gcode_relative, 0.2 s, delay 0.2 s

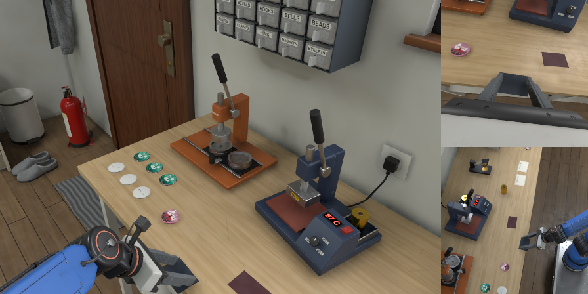R 715 99 17, 68 -2 -73, -3 -100 0, 66. Camera 412 -406 779, 54 63 -56, 76 -65 0

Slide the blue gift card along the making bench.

G91 G1 X-10.6 Y0.0 Z2.8 A-0.1 B-4.9 C-0.4 S105.9
